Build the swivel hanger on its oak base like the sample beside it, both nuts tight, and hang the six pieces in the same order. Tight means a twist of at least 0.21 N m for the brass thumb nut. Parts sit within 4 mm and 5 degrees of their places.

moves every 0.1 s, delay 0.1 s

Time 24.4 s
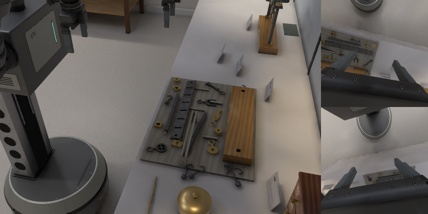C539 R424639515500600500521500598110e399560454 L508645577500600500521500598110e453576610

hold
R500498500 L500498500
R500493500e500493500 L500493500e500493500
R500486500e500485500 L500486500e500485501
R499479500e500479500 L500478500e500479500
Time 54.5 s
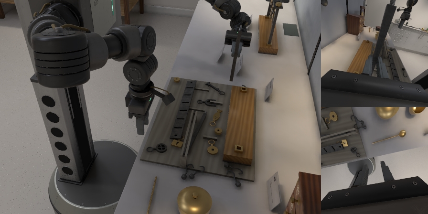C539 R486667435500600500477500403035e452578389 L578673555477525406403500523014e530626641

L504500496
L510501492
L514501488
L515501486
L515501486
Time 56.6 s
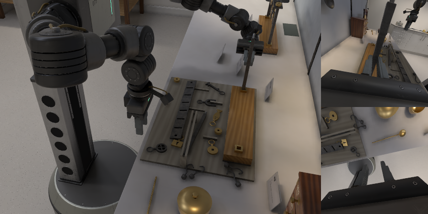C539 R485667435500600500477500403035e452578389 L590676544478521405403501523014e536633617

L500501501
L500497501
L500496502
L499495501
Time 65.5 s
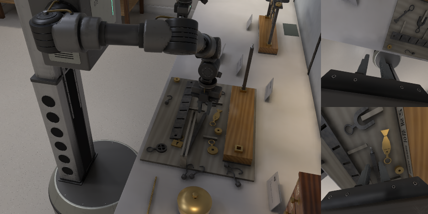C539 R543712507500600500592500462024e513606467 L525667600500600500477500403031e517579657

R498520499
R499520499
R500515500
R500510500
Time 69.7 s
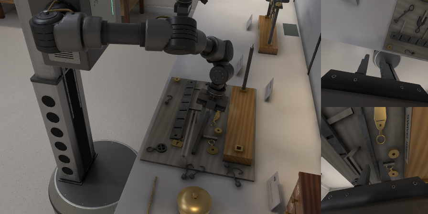C539 R542711489478596482594516469026e513609474 L525667600500600500477500403031e517579657

L500500500
hold
hold
R497507498
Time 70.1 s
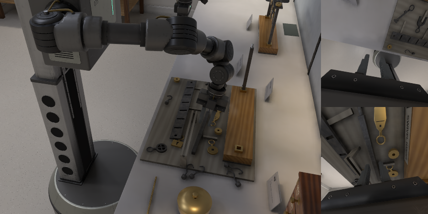C539 R542711489478596482594516469026e513609474 L525667600500600500477500403031e517579657

R495515497e499514495
R494519496e500519495
R495518496
R496515497
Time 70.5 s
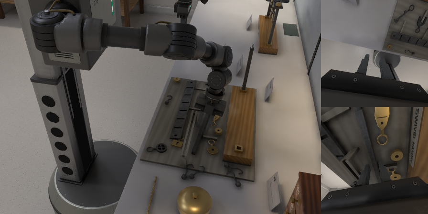C539 R540716488478596482594516469026e513614473 L525667600500600500477500403031e517578657

R497510498
R498505499
hold
hold
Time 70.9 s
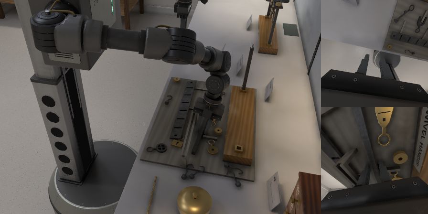C539 R539720487478596482594516469026e512617472 L525667600500600500477500403031e517578657

hold
R500500500500500500474
hold
hold
hold
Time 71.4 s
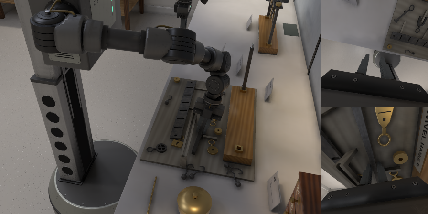C539 R539720487478596482594515469015e512617472 L525667600500600500477500403031e517578657

hold
hold
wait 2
R500485500
R500469499
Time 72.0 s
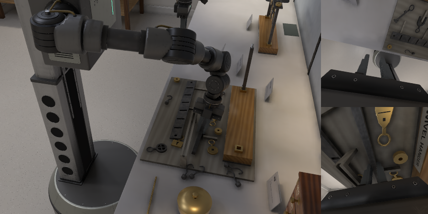C539 R539720487478596482594516469014e512617472 L525667600500600500477500403031e517578657

R502449498500502498500
R503440496501504495500
R508445491503511487500
R514458484506519478500
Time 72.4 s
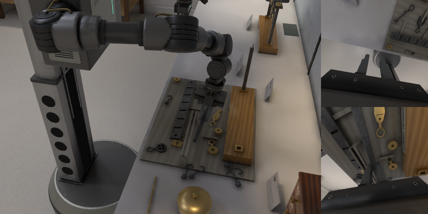C539 R540701486483597484593511466014e513603465 L525667600500600500477500403031e517578657

R518468479510525471500
R520472477513526469500
R521473477515527469500
R520474478517527469500
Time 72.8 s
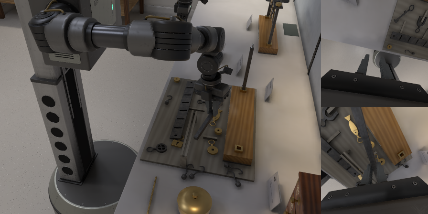C539 R548688478519598497575484436014e505593438 L525667600500600500477500403031e517578657

R520475477517528469500
R520478476515527469500
R519481475513527470500e480514471
R518483475511526470500
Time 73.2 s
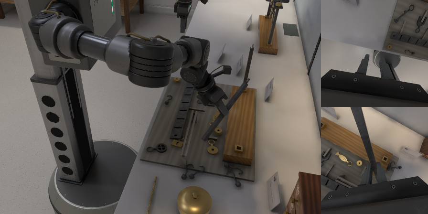C539 R556679468559581503536477410014e493596416 L525667600500600500477500403031e517578657

R517484476510525470500
R515486478509522470500
R511489481508517475500e489521488
R507493485506511481500e497499496
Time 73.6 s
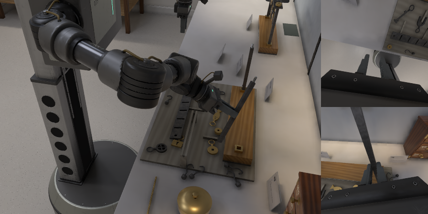C539 R562673459585551488495484401014e488605408 L525667600500600500477500403031e517578657

R506493489505508484500e508479509
R506493491505507485500e521470525
R506497495504506488500e521487526
R504501496503504492500e512512514
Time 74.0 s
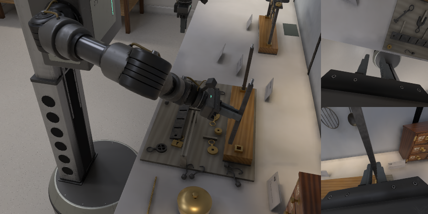C539 R565671454593533481482495402014e490601411 L525667600500600500477500403031e517578657

R502505496503502494500e504535503
R502504494503502494500e499543501
R501505494501502494500e498541504
R501506497e500528505
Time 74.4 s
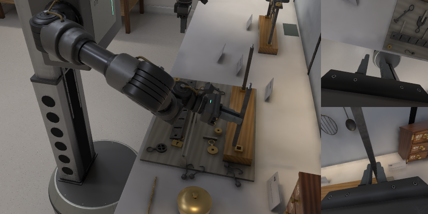C539 R565673452594527478478500403014e492612413 L525667600500600500477500403031e517578657

R501506501e500517504
Re499510501
R500500500
hold
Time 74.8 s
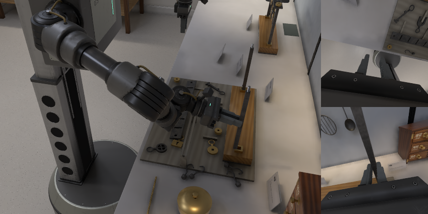C539 R566675452594525478477500403014e491620414 L525667600500600500477500403031e517578657

hold
hold
hold
hold
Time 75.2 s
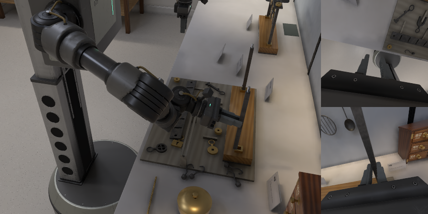C539 R566675452594525478477500403014e491621414 L525667600500600500477500403031e517578657

hold
R500498500
hold
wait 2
R505499504500500499500e496508498
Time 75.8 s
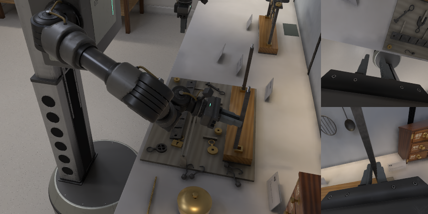C539 R566675452594525478477500403014e491621414 L525667600500600500477500403031e517578657

R510500508e496515499
R511502508e496517500
R508504506e497514501
R504505503e497513501
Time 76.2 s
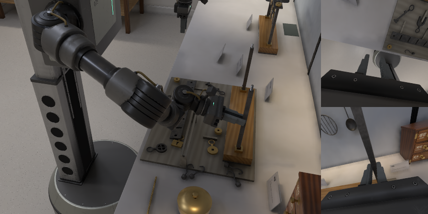C539 R569676455594524478477500403014e490625414 L525667600500600500477500403031e517579657

R501506501e497512501
R499507499e497512501
R499508499e496512500
R499507500e496511500
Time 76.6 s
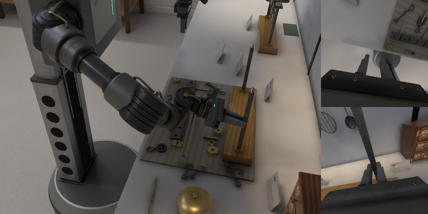C539 R570679455594524478477500403014e488630414 L525667600500600500477500403031e517578657

R500507500e496512501
R500506500e496511501
R500505500e496511501
R499503501
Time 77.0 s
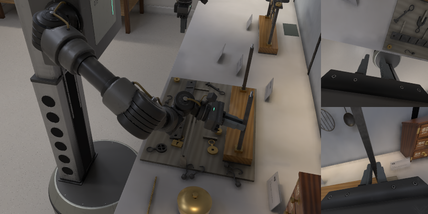C539 R570682455594524478477500403014e487635414 L525667600500600500477500403031e517578657

hold
hold
hold
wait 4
R499504501
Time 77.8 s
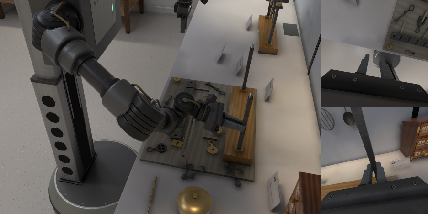C539 R570683455594524478477500403014e486637414 L525667600500600500477500403031e517578657

R499509501e496512502
R499513501e494517502
R499513500e494516502
R499510500
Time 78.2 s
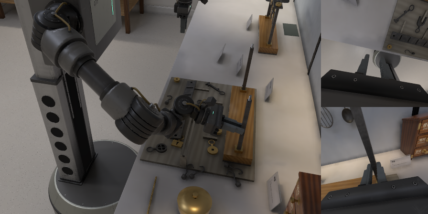C539 R570687455594524477477500403014e485641415 L525667600500600500477500403031e517578657

R499507501
hold
hold
hold
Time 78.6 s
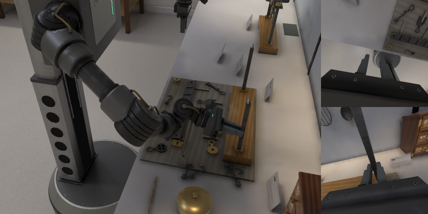C539 R570689455595524477477500403014e484643416 L524667600500600500477500403031e517578657

R500502501500499500517
hold
hold
hold
hold
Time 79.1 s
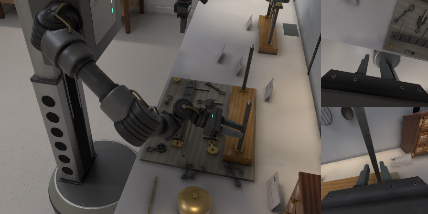C539 R570690455595524478478499403031e484644416 L524667600500600500477500403031e517579657

hold
hold
hold
R500500499
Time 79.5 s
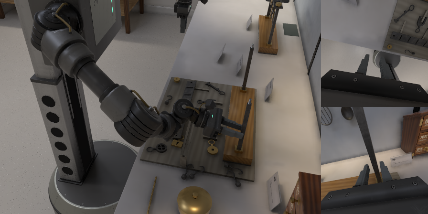C539 R570690455595524478478500403031e484644416 L524667600500600500477500403031e517579657

hold
R500500499
hold
hold
R485496503501500500500e497503499 L500505490500494500523
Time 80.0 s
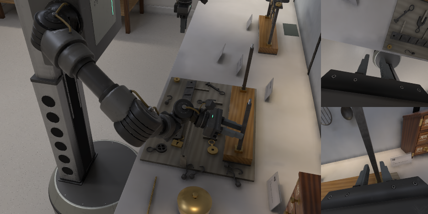C539 R570690455595524478478500403031e484644416 L525667600500600500477500403031e517579657

R469492504502499502500e488511494 L500512478500486499500
R452487499506497507500e467510473 L500520462500476499500
R445481492511494510500e451496453 L500525451499469499500
R447478488514492511500 L500525449499468499500
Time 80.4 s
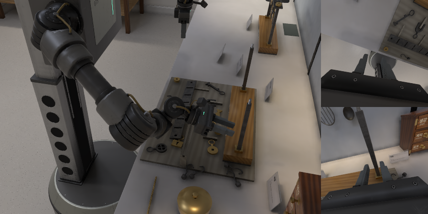C539 R559687456594528481479502402031e478646412 L525671593501600500495500400046e524579648

R454480489514491511500 L500523455499471499500
R457480490513491511500 L501521460499473498500
R453480489514491512500 L501522459499473498500
R449481487515491513500e447428467 L501523456499472499500
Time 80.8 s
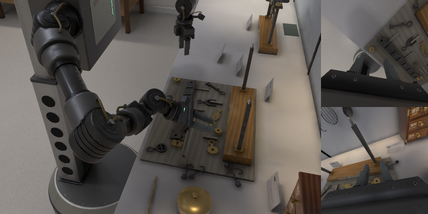C539 R540679451590544498489518402031e459629390 L525681574502600500536499407054e535585627

R445480484516490516500e435437473 L500525451498469499500
R440478484517489519500e418460481 L500527447498465498500
R438482484513491524500e424477488 L500528447498465498500e506523444
R442487484506494528500 L501526450498467498500
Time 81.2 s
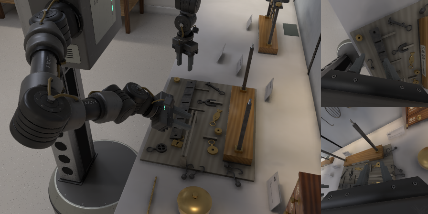C539 R519670446579558520497537407031e432607379 L525691555504600500572497430054e541593605

R449491484499496532500 L502526454498469499500
R457497485491498535500 L502528460498473499500
R464500485485500537500e552454510 L503527469498479499500
R469502486481500537500e569445519 L502525482498488499500
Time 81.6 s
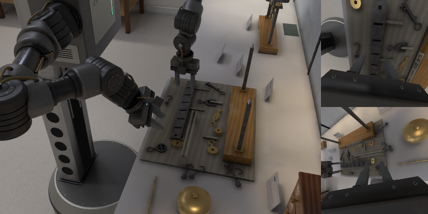C539 R498666440549584526487536408031e423598378 L525702535506600500594495467054e540604585

R472500487481501534500e568448526 L502521493
R478499490485501526500e552463524 L501512499
R485498493489500517500 L500505501500500500500
R492499495494500509500 L499500500
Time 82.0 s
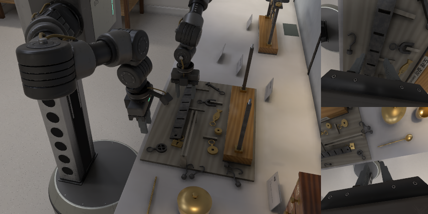C539 R487667436508600505477506403031e447580386 L526711531506600499597494477054e539611580

hold
hold
R500500501
hold
